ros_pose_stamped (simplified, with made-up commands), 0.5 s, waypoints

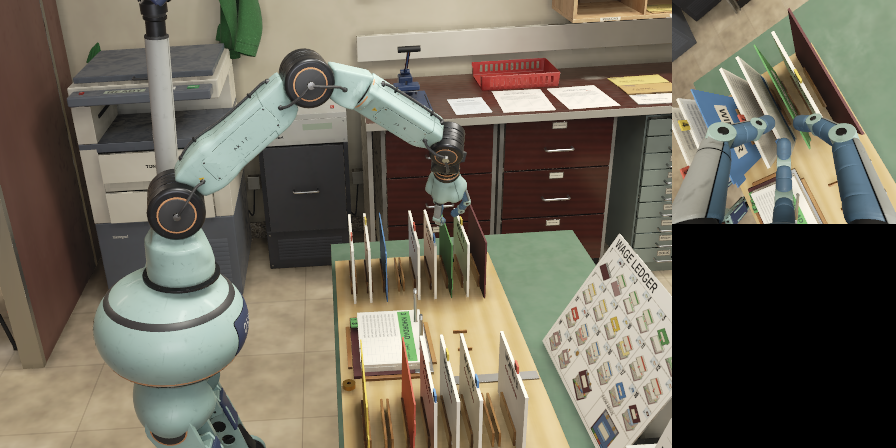R 592 215 226, 6 47 -88, 49 -78 -39, 25, tips 0 -20 146, 17 11 147, -18 10 147. Base. Camera 309 -1528 1058, 1 90 -44, 100 -4 -5
pose: {position: {x: 0.5925, y: 0.2151, z: 0.2259}, orientation: {x: -0.940, y: -0.237, z: -0.092, w: 0.228}}
gripper: {position: 0.0248}
thumb: {thumb_x: 0.0000, thumb_y: -0.0205, thumb_z: 0.1463}
index: {index_x: 0.0174, index_y: 0.0105, index_z: 0.1467}
middle: {middle_x: -0.0177, middle_y: 0.0100, middle_z: 0.1467}
base: {forward: 0.0000, left: 0.0000, turn_left: 0.000}

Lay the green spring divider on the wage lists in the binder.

pose: {position: {x: 0.5979, y: 0.2223, z: 0.1800}, orientation: {x: -0.935, y: -0.244, z: -0.075, w: 0.248}}
gripper: {position: 0.0246}
thumb: {thumb_x: 0.0000, thumb_y: -0.0189, thumb_z: 0.1463}
index: {index_x: 0.0159, index_y: 0.0095, index_z: 0.1467}
middle: {middle_x: -0.0163, middle_y: 0.0091, middle_z: 0.1467}
base: {forward: -0.0002, left: -0.0001, turn_left: 0.000}
